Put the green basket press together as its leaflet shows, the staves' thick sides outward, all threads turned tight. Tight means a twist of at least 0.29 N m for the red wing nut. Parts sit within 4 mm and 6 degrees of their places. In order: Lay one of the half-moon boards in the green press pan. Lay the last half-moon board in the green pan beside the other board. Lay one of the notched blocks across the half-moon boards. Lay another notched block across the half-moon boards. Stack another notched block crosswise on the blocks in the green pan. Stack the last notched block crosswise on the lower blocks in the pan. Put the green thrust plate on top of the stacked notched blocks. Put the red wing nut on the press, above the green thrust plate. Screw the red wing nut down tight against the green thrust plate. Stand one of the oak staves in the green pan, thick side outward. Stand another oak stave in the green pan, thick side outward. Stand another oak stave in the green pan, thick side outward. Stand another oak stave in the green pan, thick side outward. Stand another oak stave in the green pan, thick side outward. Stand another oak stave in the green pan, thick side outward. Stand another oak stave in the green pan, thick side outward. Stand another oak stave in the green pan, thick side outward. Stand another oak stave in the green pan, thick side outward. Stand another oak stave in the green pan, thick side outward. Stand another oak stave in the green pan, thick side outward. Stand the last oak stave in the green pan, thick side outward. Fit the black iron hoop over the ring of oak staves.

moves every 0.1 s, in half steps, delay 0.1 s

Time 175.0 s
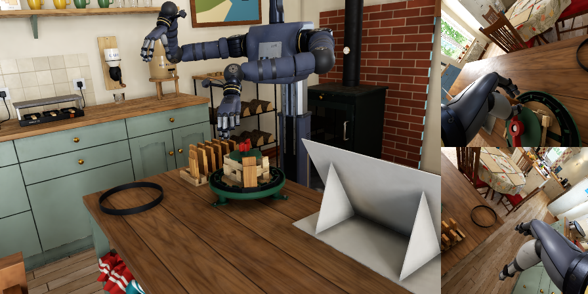C518 R430519633500600500435500424096t515488623i521606624m504606625r487607622l472604602e437519715 L492581535500600499534501594020t515471624i524435626m507436625r490460566l479461559e582528558

L442502572500536502500
L441518570500536500500e464506515
L441530568502536500500e460510517
L441538568502536500500e459518522
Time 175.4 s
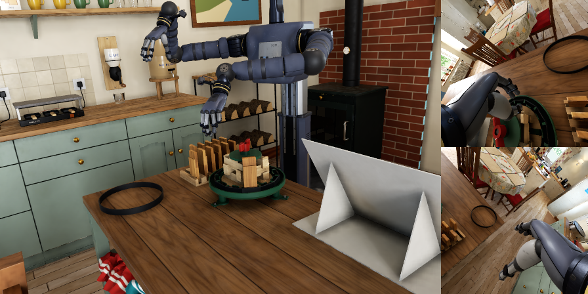C518 R430518633500600500435500424096t515488623i521606624m504606625r487607622l472604602e437519715 L479584550500600500558500582020t515471624i524435626m507436625r490460566l479461560e574530561

L441544570500536500500e460522524
L443546569500534502500e458522526
L445548567500534500500
L450544560500532500500
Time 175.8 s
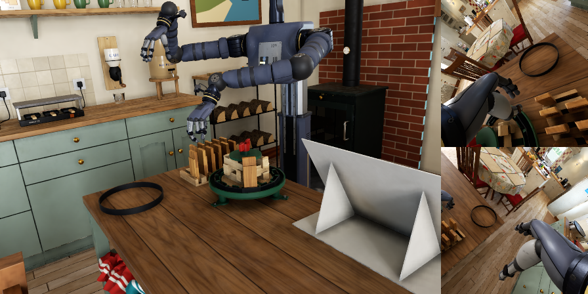C518 R430519633500600500435500424096t515488623i521606624m504606625r487607622l472604602e437519715 L467594565501600500577500564020t515471624i524435626m507436625r490460566l479461560e565534567

L465542543500522502500
L482534522500512502500
L493522507
hold
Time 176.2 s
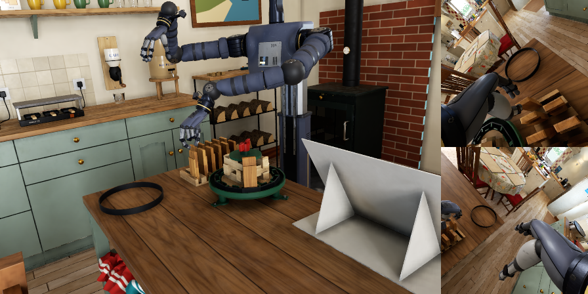C518 R430519633500600500435500424096t515488623i521606624m504606625r487607622l472604602e437519715 L461601571500600500584500555020t515471624i524435626m507436625r490460566l479461560e561539571

hold
hold
L500516502
L500532500
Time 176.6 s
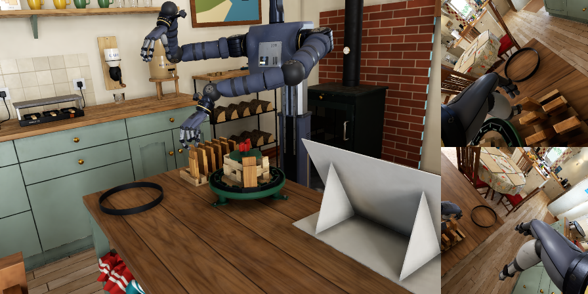C518 R430518633500600500435500424096t515488623i521606624m504606625r487607622l472604602e437519715 L461602571500600500584500555020t515471624i524435626m507436625r490460566l479461560e561539571

L502538500
L502530500
L500518500
hold
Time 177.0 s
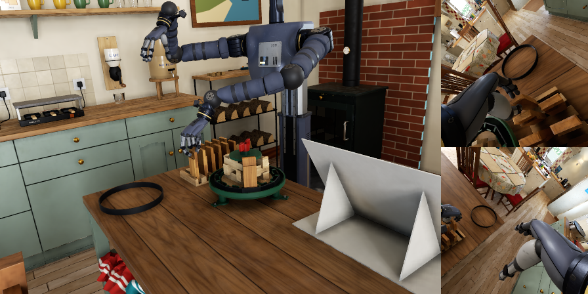C518 R430519633500600500435500424096t515488623i521606624m504606625r487607622l472604602e437519715 L461609571500600500584500555020t515471624i524435626m507436625r490460566l479461560e560543572

hold
hold
L502500500t500495500i500506500m499505500
L502502502
L502504502t500495500i500506500m500506500
